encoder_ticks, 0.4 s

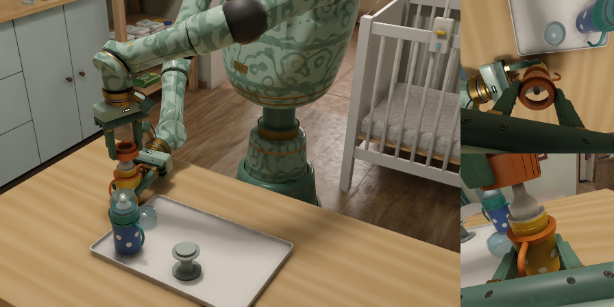R joints 34 -1 -74 47 -79 -34 -42, 538 76 44, 86 47 -20, 48 -88 0, 53. L joints 87 11 -110 63 117 -81 169, 535 81 149, -1 1 -100, 100 7 -1, 56. Torso joints 427. Base. Camera 979 1089 763, -51 -70 -50, -81 59 1
2430,2037,1210,2581,1144,1663,1574,53,3036,2169,793,2761,3383,1122,3976,56,427,0,0,2048

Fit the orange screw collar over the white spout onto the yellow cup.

2430,2037,1210,2581,1144,1663,1574,43,3005,2150,795,2724,3358,1146,3954,46,427,0,0,2048
